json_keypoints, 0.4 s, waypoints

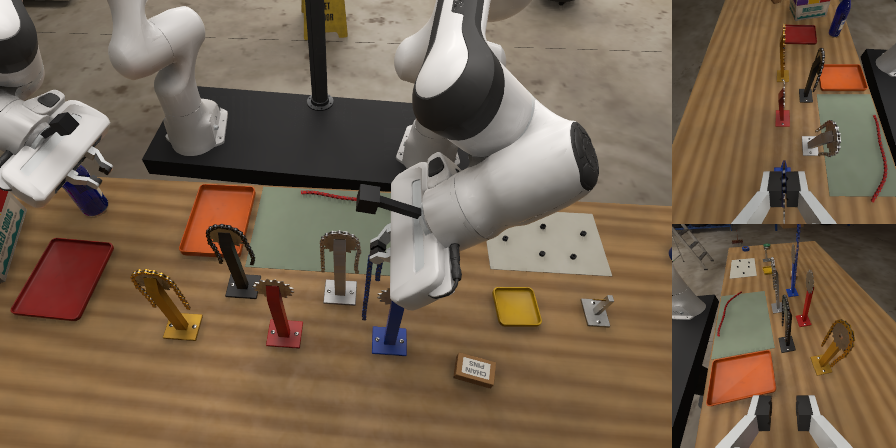R 551 -258 286, 12 82 -57, 99 -14 0, 20. L 670 239 328, 4 -69 -72, -100 -6 0, 4. Camera 1008 233 857, -58 -9 -81, -14 99 -2
{"right": {"points": [537.3, -355.5, 354.3, 531.3, -254.9, 286.2, 571.0, -260.6, 286.1]}, "left": {"points": [664.9, 322.2, 414.3, 658.3, 238.2, 328.1, 681.9, 239.7, 328.1]}}

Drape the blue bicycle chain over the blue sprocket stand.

{"right": {"points": [537.2, -355.6, 354.3, 531.2, -254.9, 286.2, 570.9, -260.6, 286.1]}, "left": {"points": [663.1, 338.9, 414.2, 657.7, 254.8, 328.1, 679.0, 256.1, 328.1]}}
